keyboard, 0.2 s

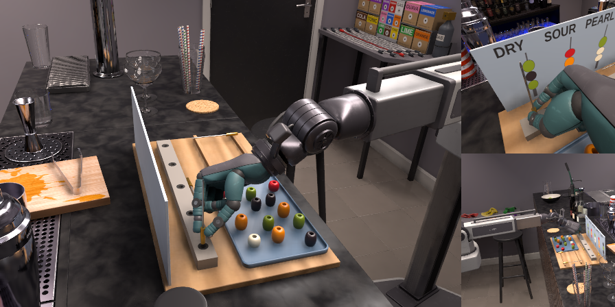R -24 404 514, -27 71 -65, -90 5 43, 0, tips 15 40 122, 16 59 121, 7 33 73, -8 29 66, -17 31 59. Base. Camera 471, 2 47 88, 100 -4 0

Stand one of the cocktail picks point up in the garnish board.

> thumb 0 -1 1 middle 0 0 1 little 0 0 1
